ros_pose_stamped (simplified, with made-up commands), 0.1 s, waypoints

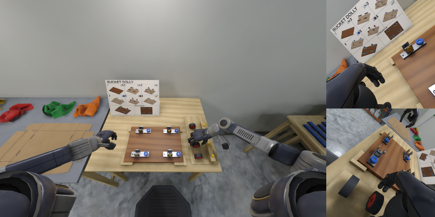R 413 -225 57, 0 1 -100, 1 100 1, 61, tips 15 9 124, 24 85 125, 6 85 125, -10 40 66, -21 39 60. L 381 301 138, 0 0 -100, -100 0 0, 42, tips 15 -18 124, 24 -75 125, 6 -76 125, -10 -40 66, -21 -40 59. Base. Head 0 49. Camera 111 0 757, 66 0 -75, 0 -100 0
right_pose: {position: {x: 0.4132, y: -0.2251, z: 0.0567}, orientation: {x: 0.004, y: 1.000, z: 0.003, w: 0.001}}
right_gripper: {position: 0.0614}
right_thumb: {thumb_x: 0.0148, thumb_y: 0.0086, thumb_z: 0.1243}
right_index: {index_x: 0.0237, index_y: 0.0851, index_z: 0.1249}
right_middle: {middle_x: 0.0065, middle_y: 0.0849, middle_z: 0.1250}
right_ring: {ring_x: -0.0099, ring_y: 0.0404, ring_z: 0.0659}
right_little: {little_x: -0.0215, little_y: 0.0390, little_z: 0.0596}
left_pose: {position: {x: 0.3811, y: 0.3014, z: 0.1376}, orientation: {x: 0.709, y: -0.706, z: 0.002, w: 0.001}}
left_gripper: {position: 0.0421}
left_thumb: {thumb_x: 0.0155, thumb_y: -0.0183, thumb_z: 0.1241}
left_index: {index_x: 0.0242, index_y: -0.0751, index_z: 0.1251}
left_middle: {middle_x: 0.0060, middle_y: -0.0757, middle_z: 0.1248}
left_ring: {ring_x: -0.0101, ring_y: -0.0398, ring_z: 0.0662}
left_little: {little_x: -0.0212, little_y: -0.0395, little_z: 0.0592}
base: {forward: 0.0000, left: 0.0000, turn_left: 0.000}
head: {pan: 0.002, tilt: 0.850}

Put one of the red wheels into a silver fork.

right_pose: {position: {x: 0.4130, y: -0.2256, z: 0.0444}, orientation: {x: 0.000, y: 1.000, z: 0.002, w: 0.003}}
right_gripper: {position: 0.0616}
right_thumb: {thumb_x: 0.0148, thumb_y: 0.0084, thumb_z: 0.1242}
right_index: {index_x: 0.0237, index_y: 0.0852, index_z: 0.1249}
right_middle: {middle_x: 0.0068, middle_y: 0.0851, middle_z: 0.1250}
right_ring: {ring_x: -0.0100, ring_y: 0.0404, ring_z: 0.0660}
right_little: {little_x: -0.0209, little_y: 0.0393, little_z: 0.0589}
left_pose: {position: {x: 0.3818, y: 0.3014, z: 0.1377}, orientation: {x: 0.709, y: -0.706, z: 0.002, w: 0.001}}
left_gripper: {position: 0.0422}
left_thumb: {thumb_x: 0.0153, thumb_y: -0.0182, thumb_z: 0.1241}
left_index: {index_x: 0.0242, index_y: -0.0749, index_z: 0.1251}
left_middle: {middle_x: 0.0060, middle_y: -0.0756, middle_z: 0.1248}
left_ring: {ring_x: -0.0101, ring_y: -0.0399, ring_z: 0.0656}
left_little: {little_x: -0.0209, little_y: -0.0395, little_z: 0.0592}
base: {forward: -0.0001, left: 0.0000, turn_left: -0.001}
head: {pan: 0.000, tilt: 0.849}
